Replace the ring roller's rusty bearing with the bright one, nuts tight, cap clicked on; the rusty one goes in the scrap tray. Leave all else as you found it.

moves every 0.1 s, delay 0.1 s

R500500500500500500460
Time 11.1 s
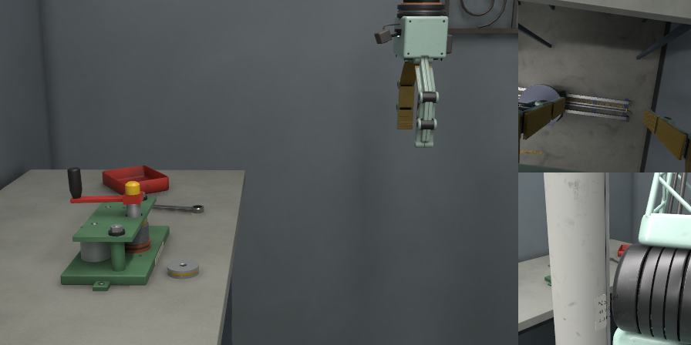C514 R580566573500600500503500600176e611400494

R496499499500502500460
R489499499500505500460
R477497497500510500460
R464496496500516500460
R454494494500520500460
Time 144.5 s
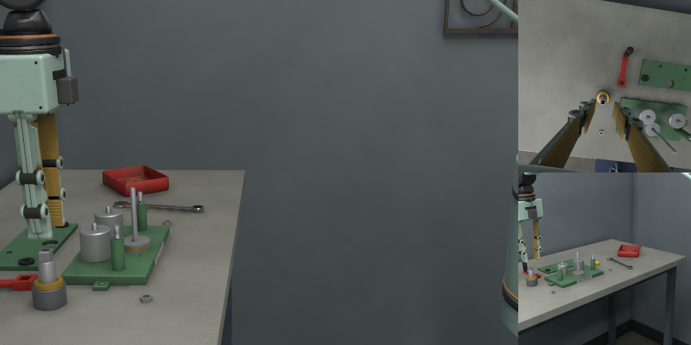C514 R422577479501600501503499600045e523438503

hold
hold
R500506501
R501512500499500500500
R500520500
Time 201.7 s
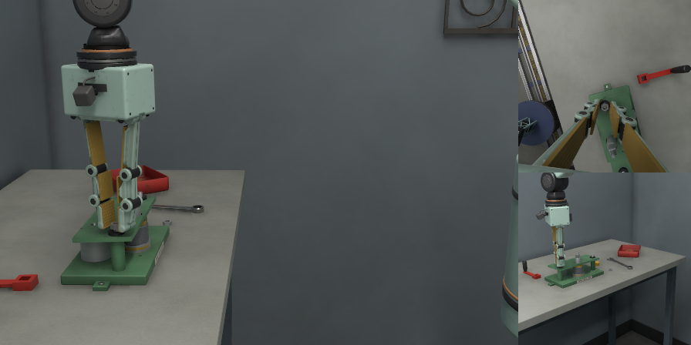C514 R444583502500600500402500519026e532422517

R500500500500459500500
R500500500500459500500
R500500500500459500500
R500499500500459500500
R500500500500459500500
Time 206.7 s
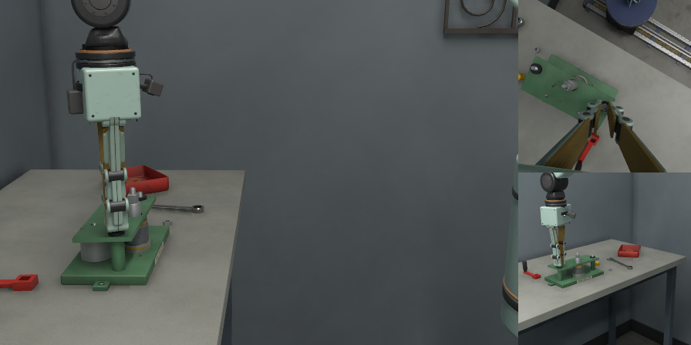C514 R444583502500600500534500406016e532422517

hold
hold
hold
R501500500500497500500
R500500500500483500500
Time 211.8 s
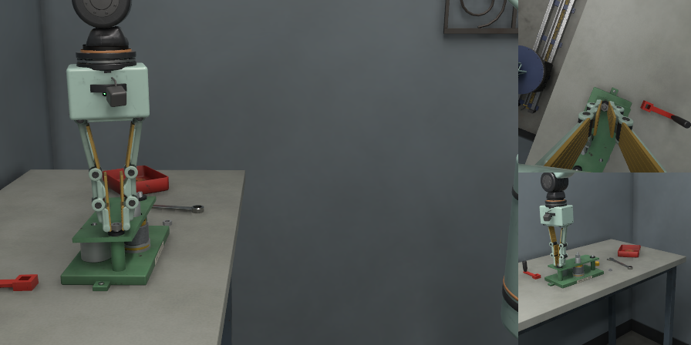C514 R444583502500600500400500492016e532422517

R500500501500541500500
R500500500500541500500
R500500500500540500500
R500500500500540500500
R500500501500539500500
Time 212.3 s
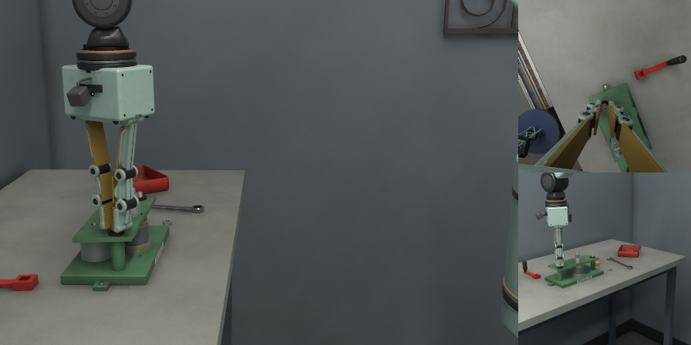C514 R444583502500600500428500570016e532422517

R500500501500539500500
R500500500500540500500
R500500500500540500500
R500500500500540500500
R500500501500539500500
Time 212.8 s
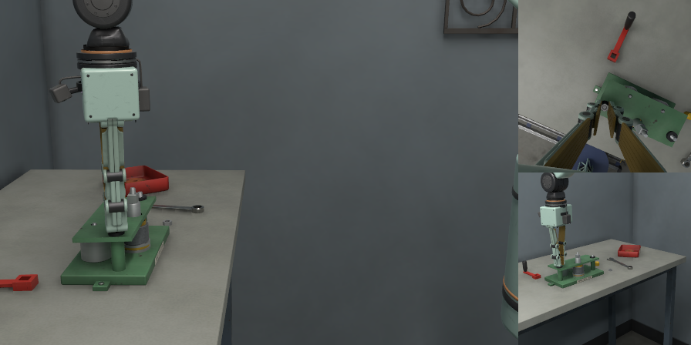C514 R444583502500600500488500599016e532422516

R500500501500539500500
R500500500500539500500
R500500500500540500500
R500500500500540500500
R500500501500541500500
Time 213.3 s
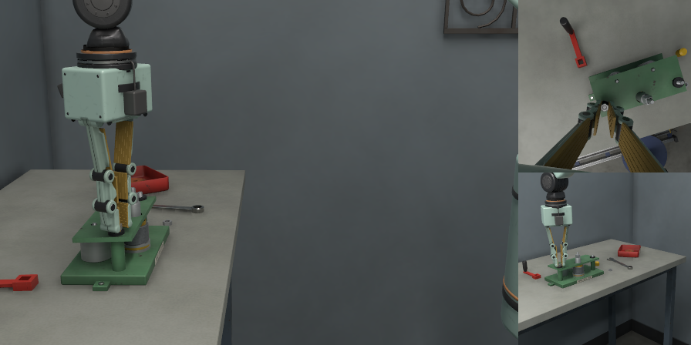C514 R444583502500600500559500581016e532422516

R500500501500541500500
R500500501500541500500
R500500500500541500500
R500500500500541500500
R500500500500541500500
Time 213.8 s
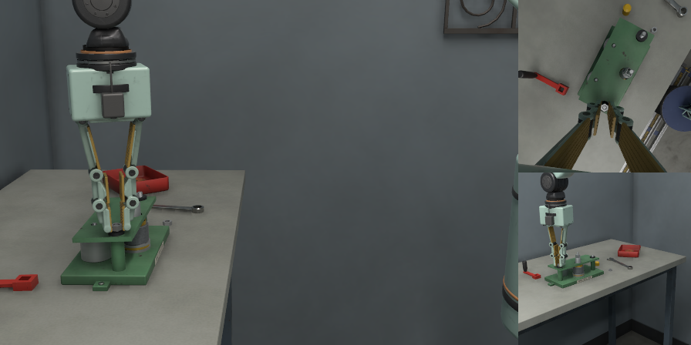C514 R444584502500600500599500516016e532422516

R500500501500541500500
R500500501500541500500
R500500501500541500500
R500500500500541500500
R500500500500541500500
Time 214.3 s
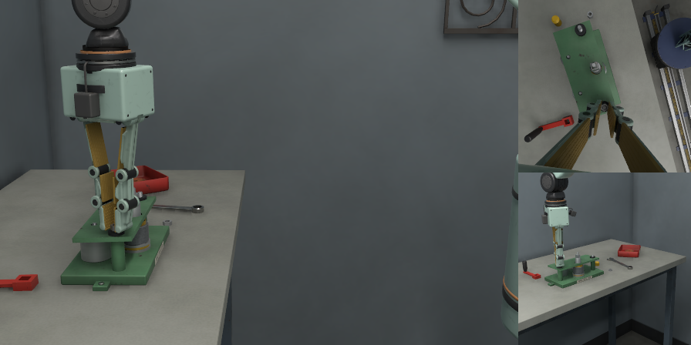C514 R444584502500600500577500436016e532422516

R500500500500541500500
R500500501500538500510
R500500501500523500500
R500500500500508500500
hold
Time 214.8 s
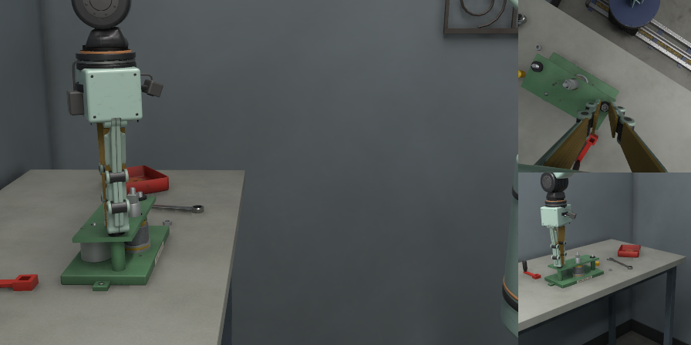C514 R444584502500600500535500406026e532422517

R501500500500497500500
R500500500500482500500
R500500500500467500500
R500500500500460500500
R500500500500459500500
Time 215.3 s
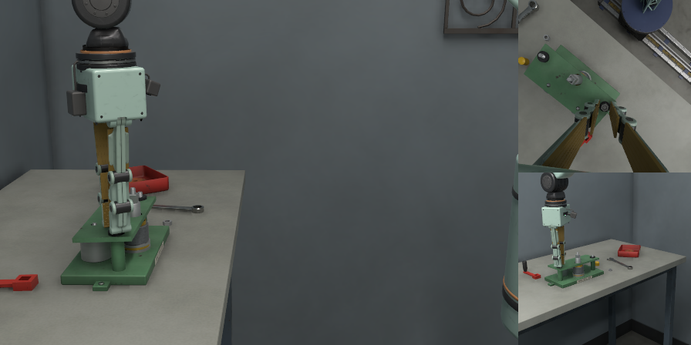C514 R444584502500600500563500423026e532422516

R500500500500459500500
R500500500500459500500
R500500500500459500500
R500500500500459500500
R500500500500459500500
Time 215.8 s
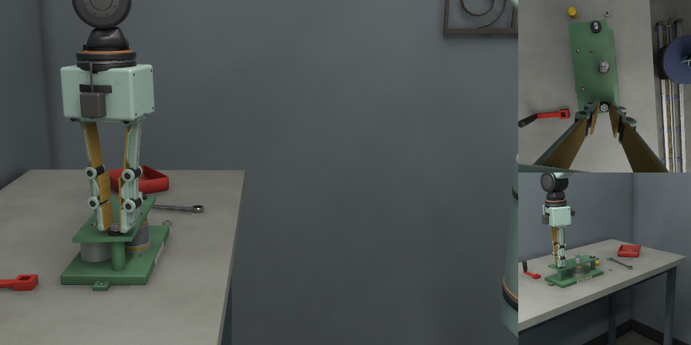C514 R444584502500600500599500490026e532422516

R500500500500459500500
R500500500500459500500
R500500500500459500500
R500500500500459500500
R500500500500459500500
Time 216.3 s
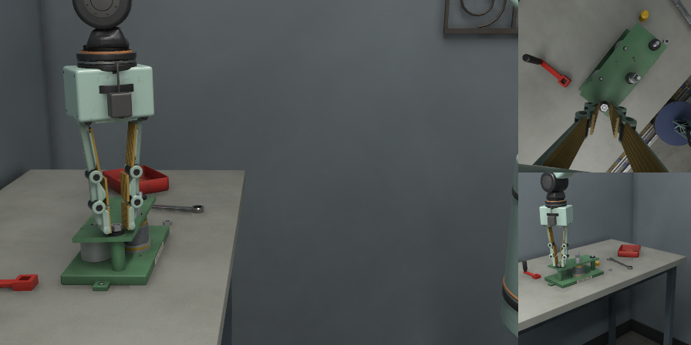C514 R444584502500600500578500562026e532422516

R500500500500460500500
R500500500500460500500
R500500500500460500500
R500500500500461500500
R500500500500461500500
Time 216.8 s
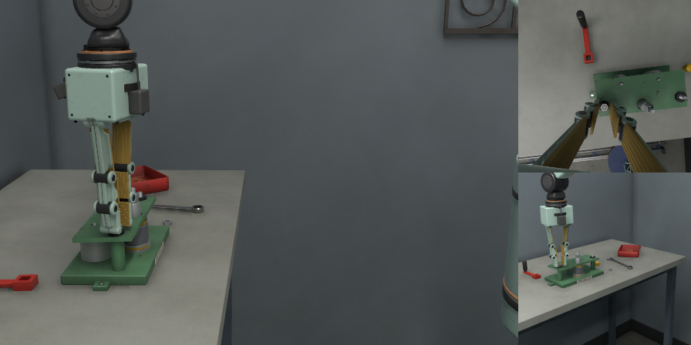C514 R444584502500600500513500599026e532422517

R500500500500460500500
R500500500500460500500
R500500500500461500500
R500500500500461500500
R500501500500460500500
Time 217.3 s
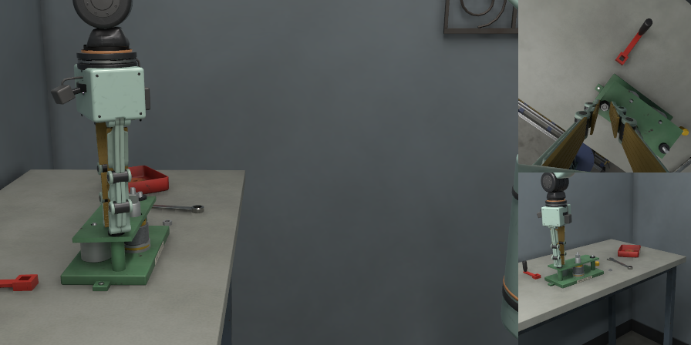C514 R444584502500600500442500582026e532422517

R500500500500460500500
R500500500500460500500
R500500500500460500500
R500500500500460500500
R500500500500459500500
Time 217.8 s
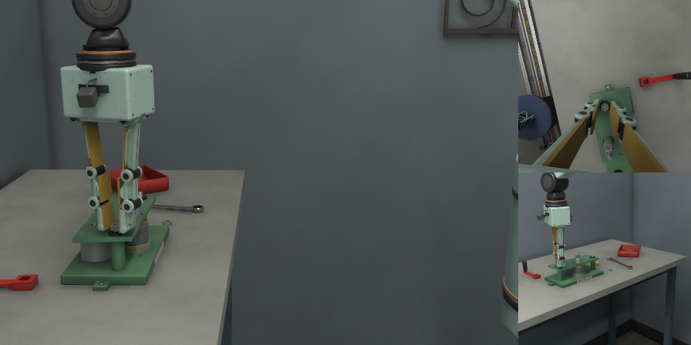C514 R444584502500600500402500519026e532422517

R500500500500459500500
R500500500500459500500
R500500500500459500500
R500500500500459500500
R500500500500462500500
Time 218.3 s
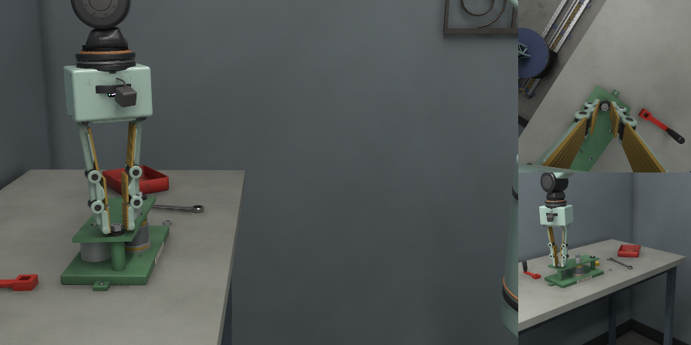C514 R444584502501600500417500444026e532422516

R500500500500476500500
hold
hold
hold
R500500500500500500484
